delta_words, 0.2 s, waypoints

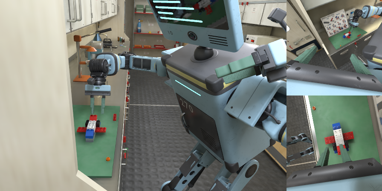R -186 444 842, 2 92 -39, -100 0 -6, 34. L 202 134 463, -81 50 29, 50 36 78, 110. Base. Camera 551, 2 39 92, 100 -5 0

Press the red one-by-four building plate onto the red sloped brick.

R right 23 down 1 away 48 tipaway 0 close 4 L right 0 B500500500
